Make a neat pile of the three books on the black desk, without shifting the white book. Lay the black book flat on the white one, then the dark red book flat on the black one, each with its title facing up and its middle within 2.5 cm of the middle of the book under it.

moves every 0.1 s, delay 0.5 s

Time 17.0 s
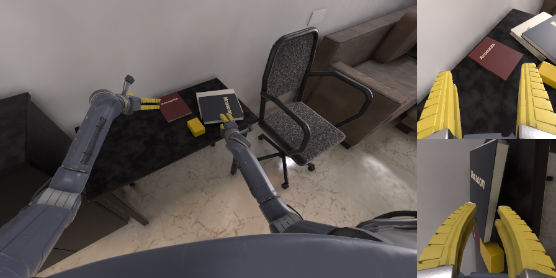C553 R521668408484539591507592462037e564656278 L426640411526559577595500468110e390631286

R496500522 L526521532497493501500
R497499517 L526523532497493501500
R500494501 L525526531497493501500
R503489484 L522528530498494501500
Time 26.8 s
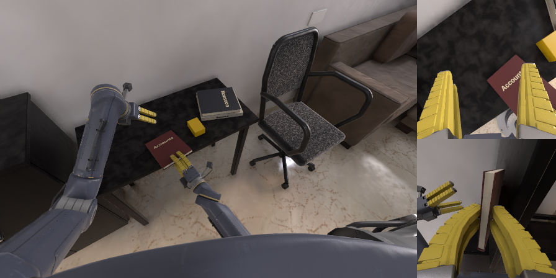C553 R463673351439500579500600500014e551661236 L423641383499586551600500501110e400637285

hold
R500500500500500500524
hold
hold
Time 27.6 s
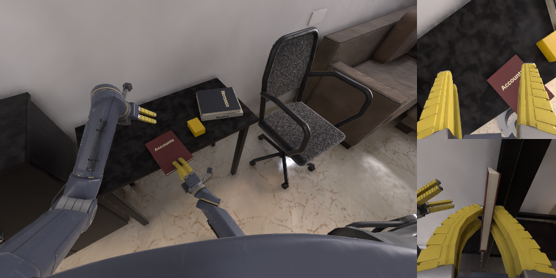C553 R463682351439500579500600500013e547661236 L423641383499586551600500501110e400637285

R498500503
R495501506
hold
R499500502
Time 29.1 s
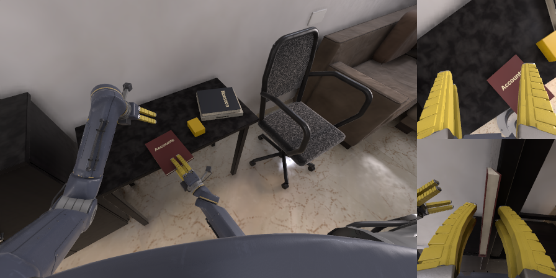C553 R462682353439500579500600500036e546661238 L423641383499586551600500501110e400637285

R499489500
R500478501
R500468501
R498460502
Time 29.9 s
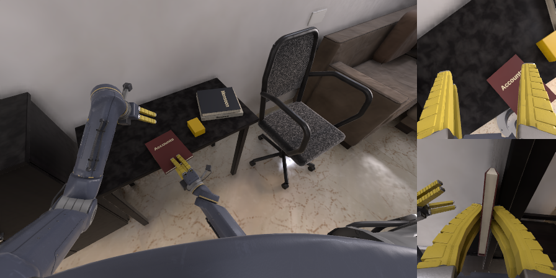C553 R462676353439500579500600500012e549661238 L423641383499586551600500501110e400637285

R494485506e495500508
Re498500502
hold
hold
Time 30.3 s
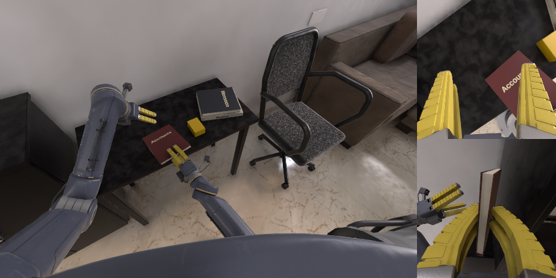C553 R459657357439501579501600499013e552661246 L423641383499586551600500501110e400637285

R511499511501503501500
R521498521501505501500
R529497529501506500500
R534496533501508500500
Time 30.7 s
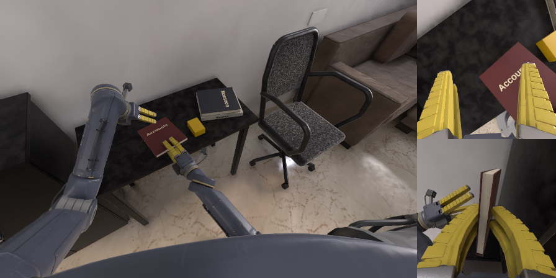C553 R458653358439500579500600500013e551661248 L423641383499586551600500501110e400637285

R536496535500509501500
R536497535500509501500
R536497536501508500500
R536497535501508500500
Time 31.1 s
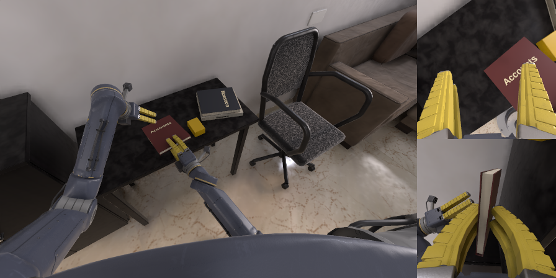C553 R464653364443500582500600500013e552661250 L423641383499586551600500501110e400637285

R536496535501509501500
R535497535501509500500
R535497535500509500500
R536496535500508500500
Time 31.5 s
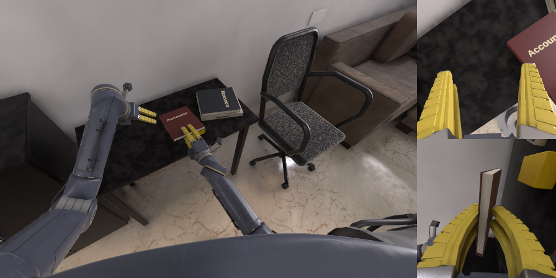C553 R480652380454500589500600500013e553661256 L423641383499586551600500501110e400637285

R536496535501508500500
R536498535501509500500
R533500533500508501500
R530505531499507501500
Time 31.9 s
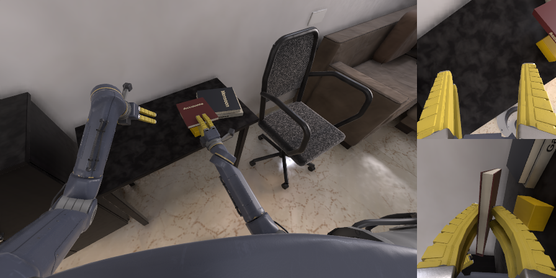C553 R495651395465500594500600500013e553659263 L423641383499586551600500501110e400637285

R520516522498505499500
R507526511497503499500
R501530503494501499500
R500525501492500498500
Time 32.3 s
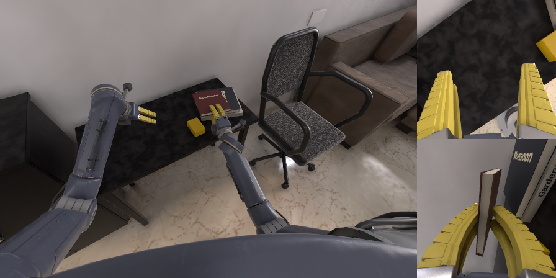C553 R511650411477500597500600500013e552657273 L423641383499586551600500501110e400637285

R500522500490500498500
R500520499489500498500
R500517499490500498500
R500514500492500499500
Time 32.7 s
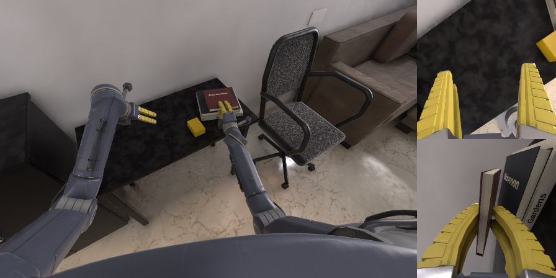C553 R518658419483505598500600495013e549656277 L423641383499586551600500501110e400637285

R500509500495500499500
hold
R500501500498500500500
hold
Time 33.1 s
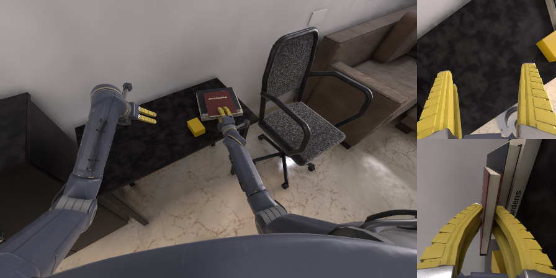C553 R518668419484521596503598480013e554655279 L423641383499586551600500501110e400637285

hold
R500501500499500500518
hold
hold
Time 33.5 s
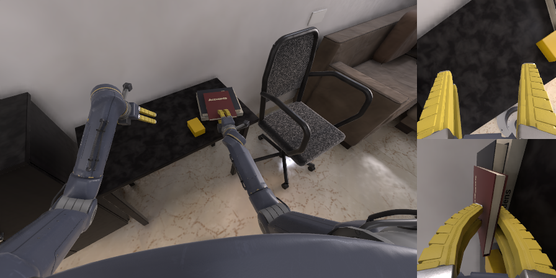C553 R518670419484524596504597476013e555655280 L423641383499586551600500501110e400637285

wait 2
R500500500
R500499498
R502499488
R504499477499500500500
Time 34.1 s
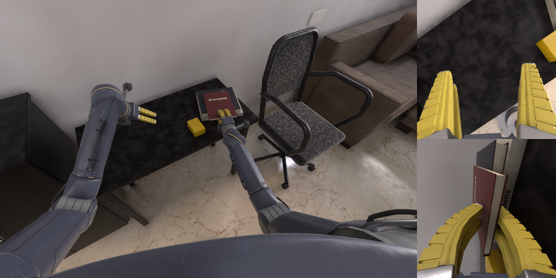C553 R518670419484525596504597476016e555655280 L423641383499586551600500501110e400637285

R505496472497500499500e510507476
R504490476495500499500e511505482
R501483488492500499500e509500500
R499480501489499498500e505495516
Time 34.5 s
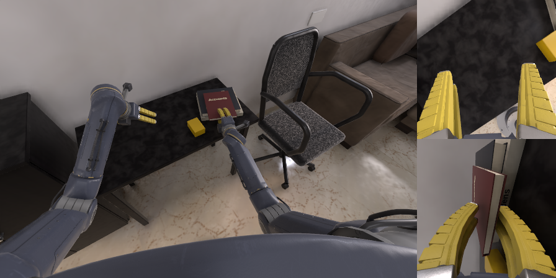C553 R519670417484525595504597475031e556656279 L423641383499586551600500501110e400637285

R497484513492499498500e499493525
R496493519496500499500e496492524
R496498522
R496499523
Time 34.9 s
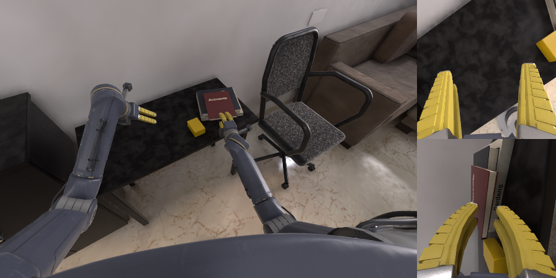C553 R520668407484531594505595469031e560658272 L423641383499586551600500501110e400637285

R496500522
R496500521
R496500520
R497499516
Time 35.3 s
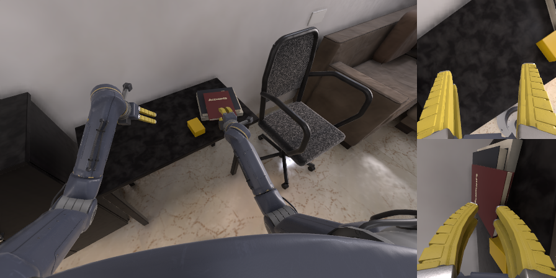C553 R519662413484541590507591460031e559654282 L423641383499586551600500501110e400637285

R500495500
R503489483
R505480474
R505472475
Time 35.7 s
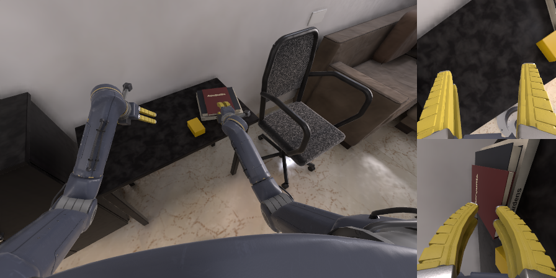C553 R517662423484541590507591460031e557651291 L423641383499586551600500501110e400637285

R503472481
R502476487e497502495
R501486494
hold
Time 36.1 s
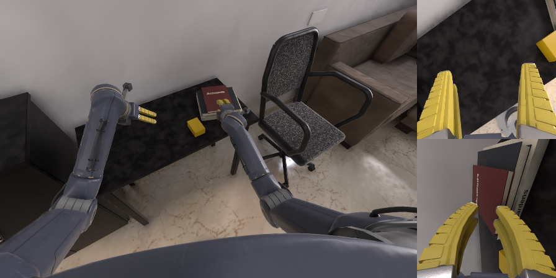C553 R518657419484541590507591460031e558652288 L423641383499586551600500501110e400637285

hold
hold
R502494490500500500540
R504489481500500500540
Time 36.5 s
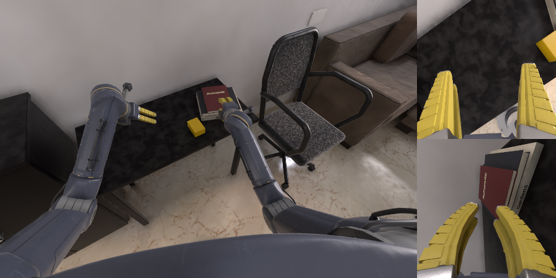C553 R519647413484541590507591460031e558654285 L423641383499586551600500501110e400637285

R505488477500500500540
R504491480500500500540
R502494488500500500540
R500498496500500500540
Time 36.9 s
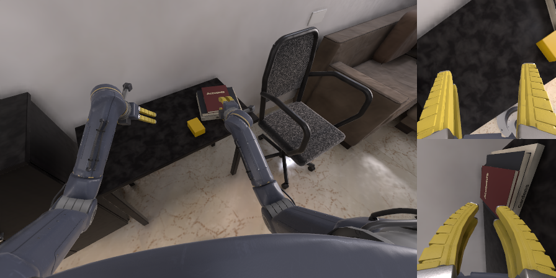C553 R519646411484541590507591460031e558654283 L423641383499586551600500501110e400637285

R500500500500500500540
R500500500500500500540
R500500500500500500540
R500500501500500500538
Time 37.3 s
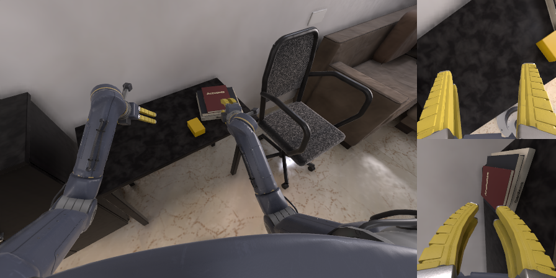C553 R521642403484541590507591460034e560656278 L423641383499586551600500501110e400637285

hold
R500500500
hold
hold
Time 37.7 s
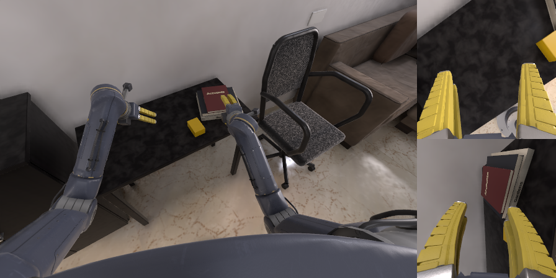C553 R521642403484541590507591460072e560656278 L423641383499586551600500501110e400637285

hold
hold
hold
hold
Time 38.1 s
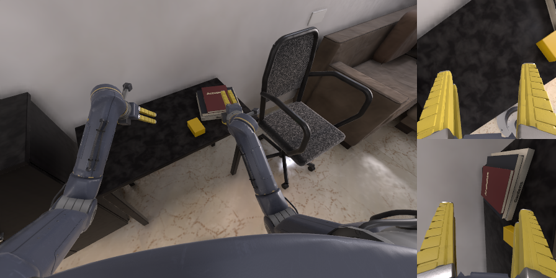C553 R521642403484541590507591460110e560656278 L423641383499586551600500501110e400637285

hold
hold
hold
hold
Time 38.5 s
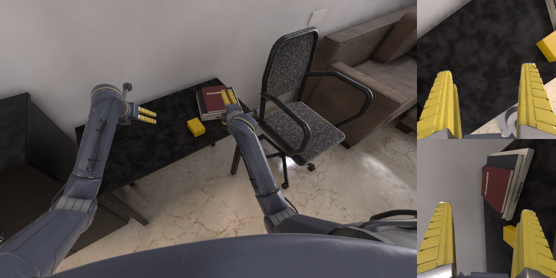C553 R521642403484541590507591460110e560656278 L423641383499586551600500501110e400637285

hold
hold
hold
hold
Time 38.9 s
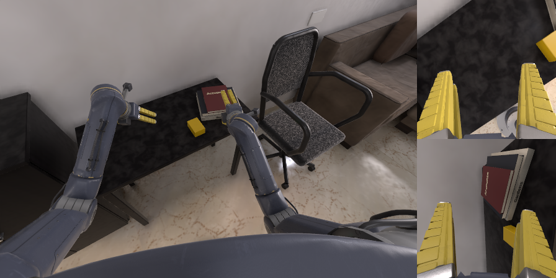C553 R521642403484541590507591460110e560656278 L423641383499586551600500501110e400637285

done
